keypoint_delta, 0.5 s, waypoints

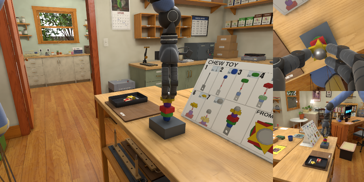R 116 189 635, 1 100 0, -6 0 -100, 28, tips 0 -26 176, 15 25 178, -15 25 178. Base. Camera 354, -1 28 96, 100 2 0

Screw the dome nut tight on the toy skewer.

R498500499461500477538500523t500502500i500498500m500498500 B500500500
